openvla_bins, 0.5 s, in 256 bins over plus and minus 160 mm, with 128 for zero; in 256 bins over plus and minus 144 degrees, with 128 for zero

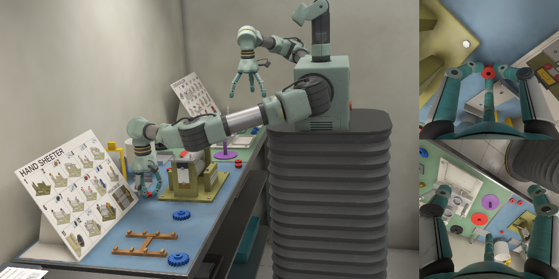R 172 -204 2082, 6 96 28, -26 28 -92, 142, tips 0 -79 148, 69 40 147, -69 40 147. L -221 192 1722, 7 96 27, -49 27 -83, 21, tips 0 17 146, 16 -10 146, -18 -10 146. Base. Camera 669, -7 -96 -28

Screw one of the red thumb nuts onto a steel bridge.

124 141 120 127 122 126 222 128 138 128 120 123 128 136 124 128 127 105 121 128 128 128 12 128 128 128 128 128 128 128 128 128 128 128 128
